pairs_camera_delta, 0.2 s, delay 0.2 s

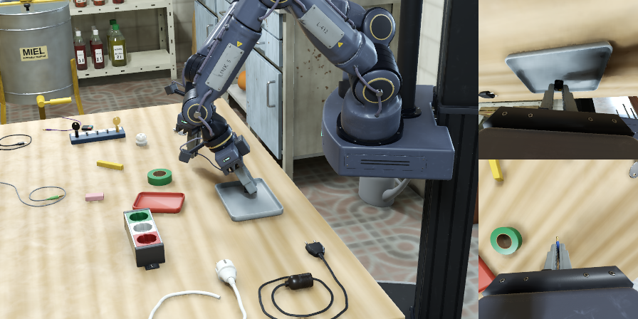R -119 -19 1854, -14 86 49, 49 -37 79, 4. L 27 59 1662, 52 77 37, -3 -42 91, 16. Base. Camera 787, -2 -91 -42

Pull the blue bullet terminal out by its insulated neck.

R: position x=+0 y=+11 z=+5 rotation rx=+0.1 ry=+0.5 rz=+0.2 grip=-4 | L: position x=+0 y=+11 z=+4 rotation rx=+0.1 ry=+0.5 rz=+0.1 grip=-16 | base forward=+0 left=+0 turn_left=+0.0
